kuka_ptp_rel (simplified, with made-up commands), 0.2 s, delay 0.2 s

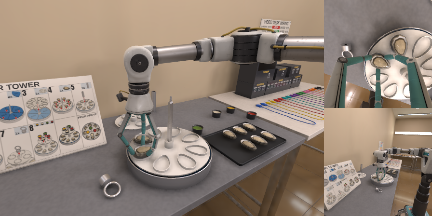R joints 92 7 -96 65 -89 84 -14, 582 102 894, 1 0 -100, -31 -95 0, 44, tips 0 -28 199, 25 15 199, -25 15 199. Torso joints 341. Base. Camera 185 405 1253, 65 -65 -38, -70 -71 1

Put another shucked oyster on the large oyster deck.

PTP_REL {A1 -0.02, A2 -0.01, A3 0.00, A4 -0.08, A5 0.00, A6 -0.01, A7 -0.06}
GRIP(49.4)
SET_thumb({thumb_x 0.0, thumb_y -2.0, thumb_z 0.2})
SET_index({index_x 1.5, index_y 0.9, index_z 0.3})
SET_middle({middle_x -1.5, middle_y 1.0, middle_z 0.3})
